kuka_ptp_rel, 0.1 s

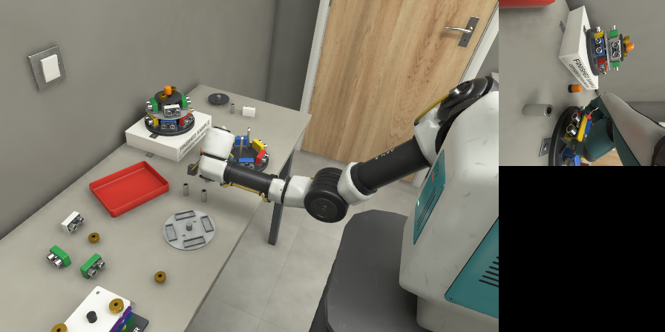R joints 31 4 59 -48 -70 28, 549 -413 50, -28 -55 -78, 85 -52 6, 28, tips 14 18 124, 15 76 125, 6 45 62, -11 43 56, -22 42 51. Torso joints 378. Base. Camera 187 418 737, 25 -74 -63, -92 -38 7

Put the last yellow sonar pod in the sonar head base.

PTP_REL {A1 0.09, A2 0.74, A3 0.76, A4 3.04, A5 -0.45, A6 -0.97}
GRIP(12.6)
